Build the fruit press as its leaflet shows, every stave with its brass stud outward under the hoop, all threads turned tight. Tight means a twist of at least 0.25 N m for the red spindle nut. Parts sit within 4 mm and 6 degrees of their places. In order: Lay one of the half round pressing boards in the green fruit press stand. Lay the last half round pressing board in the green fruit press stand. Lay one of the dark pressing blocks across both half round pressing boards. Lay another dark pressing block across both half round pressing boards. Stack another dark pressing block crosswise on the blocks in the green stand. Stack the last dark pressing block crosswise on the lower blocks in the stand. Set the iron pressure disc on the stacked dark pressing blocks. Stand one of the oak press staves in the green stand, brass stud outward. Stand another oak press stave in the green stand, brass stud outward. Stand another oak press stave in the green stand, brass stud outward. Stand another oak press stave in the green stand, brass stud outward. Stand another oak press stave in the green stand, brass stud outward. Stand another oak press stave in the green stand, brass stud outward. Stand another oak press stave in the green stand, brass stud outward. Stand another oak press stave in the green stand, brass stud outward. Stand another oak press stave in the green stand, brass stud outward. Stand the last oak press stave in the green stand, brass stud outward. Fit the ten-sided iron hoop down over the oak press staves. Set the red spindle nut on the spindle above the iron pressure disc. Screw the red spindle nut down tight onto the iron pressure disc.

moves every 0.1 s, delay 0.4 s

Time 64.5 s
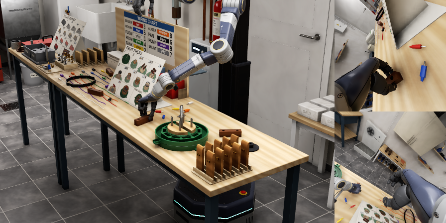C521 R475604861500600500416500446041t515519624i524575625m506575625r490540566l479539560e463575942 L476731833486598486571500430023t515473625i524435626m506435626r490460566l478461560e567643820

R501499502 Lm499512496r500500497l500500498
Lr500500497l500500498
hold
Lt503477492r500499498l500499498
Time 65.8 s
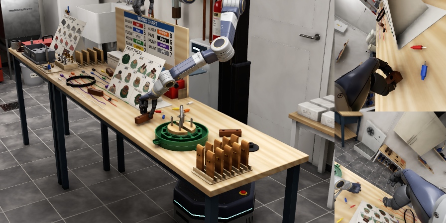C521 R475604861500600500416500446041t515519624i524575625m506575625r490540566l479539560e463575942 L477727832486598486571500430021t515470624i523435625m506435625r490459557l478459551e568640818

L534477466500505500500e527490494
L533477466501505500500e524489495
L533477466501505500500e521489496
L533478466500504500500e519488496
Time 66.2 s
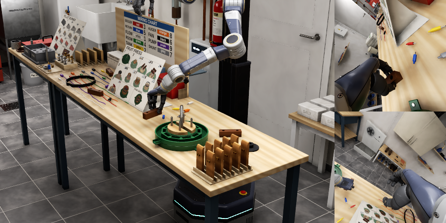C521 R475604861500600500416500446041t515519624i524575625m506575625r490540566l479539560e463575942 L490716818484598486566500425021t515470624i523435625m506435625r490458556l478458551e581634812

L533478466500504500500e515488496
L532480468500505500500e511489497
L529484471500504499500e507491498
L520494481500503499500e501496499
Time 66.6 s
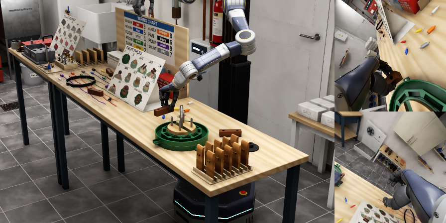C521 R475604861500600500416500446041t515519624i524575625m506575625r490540566l479539560e463575942 L504706803483598488561501421021t515470624i523435625m506435625r490458556l478458551e593630809

L510505491
L503506498
L501502501
hold
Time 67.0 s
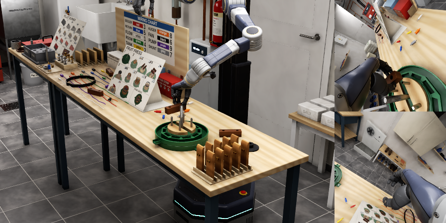C521 R475604861500600500416500446041t515519624i524575625m506575625r490540566l479539560e463575942 L518699788482598489556501417020t515470624i523435625m506435625r490458556l478458551e600625808

hold
L501501502499501501500
L500504501
L500507501499501501500
L500509502
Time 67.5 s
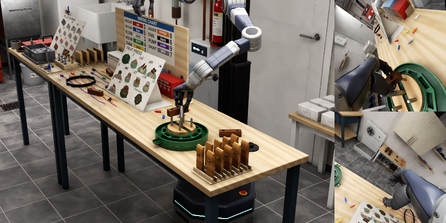C521 R475604861500600500416500446041t515519624i524575625m506575625r490540566l479539560e463575943 L519701787482598490555501416020t515470624i523435625m506435625r490458556l478458551e599626808

L500511502
L500511501
L500511502
L501510502
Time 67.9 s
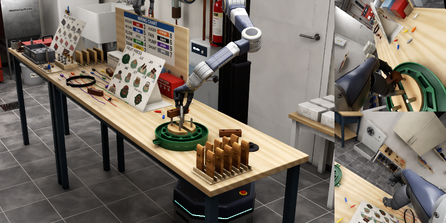C521 R475604861500600500416500446041t515519624i524575625m506575625r490540566l479539560e463575943 L519703787481598489554501416020t515470624i523435625m506435625r490458556l478458551e599627809

L501509501
L501509501
L500509502e493502500
L500507502
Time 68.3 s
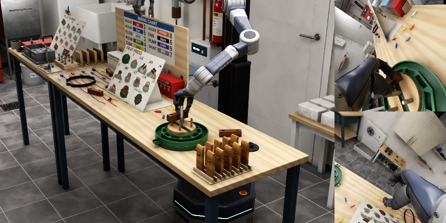C521 R475604861500600500416500446041t515519624i524575625m506575625r490540566l479539560e463575943 L519709787481597489554501416020t515470624i523435625m506435625r490458556l478458551e597630810

L501503501
hold
hold
L500499502t501483495i499509498m500509497r500499500
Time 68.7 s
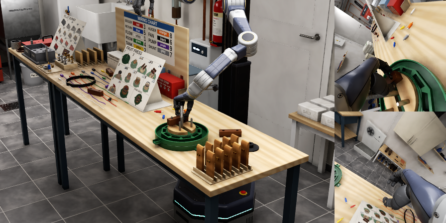C521 R475604861500600500416500446041t515519624i524575625m506575625r490540566l479539560e463575943 L519713787481597489554501416020t515470624i523435625m506435625r490458556l478458551e595632811

Lt500494498i500503499m500503499
Lt500501500i500499500m500499500r500501500
Lt500502500i500498500m500498500r500501500
Lt500503500i500497500m500497500
Lt500503500i500496500m500496500
Li500498500m500498500
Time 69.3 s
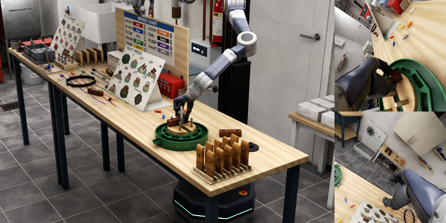C521 R475604861500600500416500446041t515519624i524575625m506575625r490540566l479539560e463575943 L519714787481597489554501416021t515471624i523435625m506435625r490457556l478458551e595632811

Lt500502500i500499500m500499500r500501502l500502504
L501497502t500502500m500499500r500501506l501503504
L501490502i500499500r500501505l500501504
L501482502500499500500l500500502
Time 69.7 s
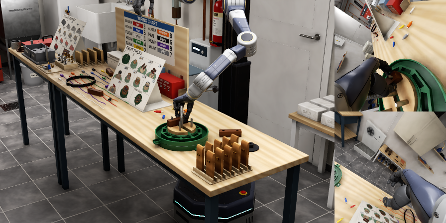C521 R475604861500600500416500446041t515519624i524575625m506575625r490540566l479539560e463575943 L519714787481597489554501416028t515475624i523431625m506431625r490458556l478458551e595632811

L501472506500494500500r500500502l500500502
L502466512501487499500r500500502e528483498
L505469518501479498500r500500502l500500502
L506475524502474498500r500500502
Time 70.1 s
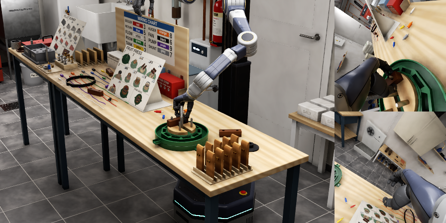C521 R475604861500600500416500446041t515519624i524575625m506575625r490540566l479539560e463575943 L519713787481597489554501416032t515477624i523430625m506429625r490460561l478460555e596632811

L505478525503471498500r500500502l501500502e531481505
L504480525503471498500r500500502e524473501
L503481524503473499500e516468498
L501481522503475499500l500501501e505457493
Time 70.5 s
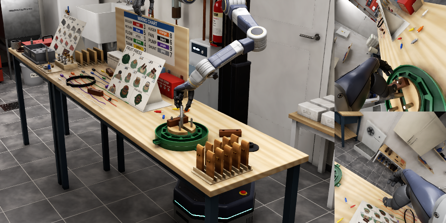C521 R475604861500600500416500446041t515519624i524575625m506575625r490540566l479539560e463575943 L520700791485598486569500428033t515477624i523429625m506429625r490460563l478460557e608625810

L498480521503477499500t500501500i500499500m500499500e494452490
L493478522504480500500e491468493
L489476523505481500500t500503500i500498500m500498500e497494498
L480471520505484500500m500498500e490505496
